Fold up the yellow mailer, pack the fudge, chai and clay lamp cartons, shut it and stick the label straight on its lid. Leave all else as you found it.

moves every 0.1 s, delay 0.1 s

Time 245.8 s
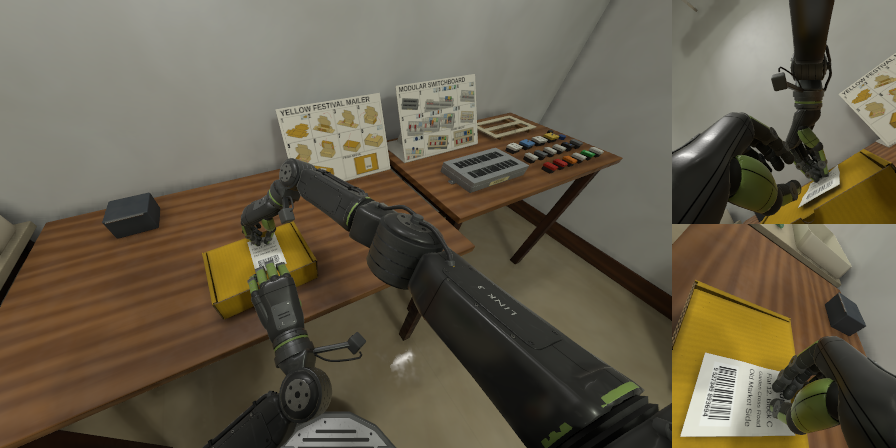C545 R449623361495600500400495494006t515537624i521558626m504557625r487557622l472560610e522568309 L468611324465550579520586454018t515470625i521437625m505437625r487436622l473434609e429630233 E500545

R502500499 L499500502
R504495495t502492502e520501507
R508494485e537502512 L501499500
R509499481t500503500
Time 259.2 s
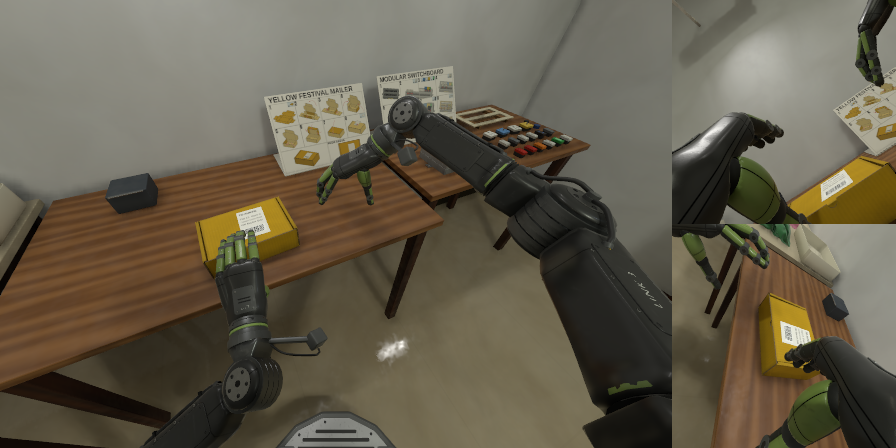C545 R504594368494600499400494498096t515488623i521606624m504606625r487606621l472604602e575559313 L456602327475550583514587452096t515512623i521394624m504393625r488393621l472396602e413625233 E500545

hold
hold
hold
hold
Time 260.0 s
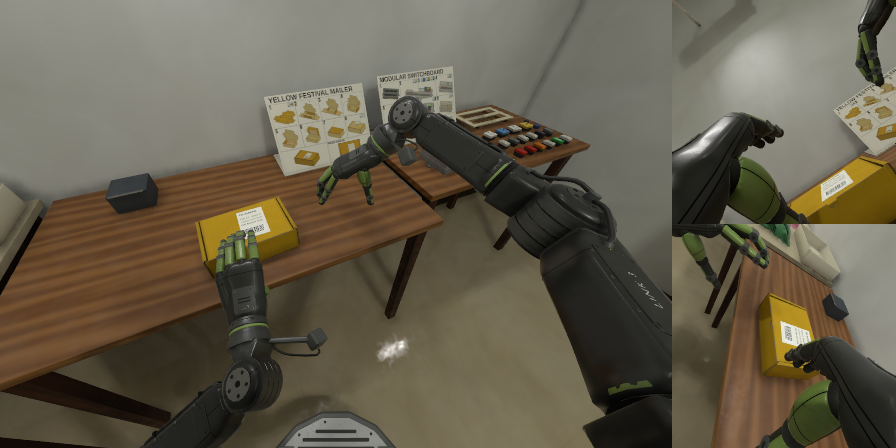C545 R505594368494600499400494498096t515488623i521606624m504606625r487606621l472604602e575559313 L456602327475550583514587452096t515512623i521394624m504393625r488393621l472396602e413625233 E500545

done
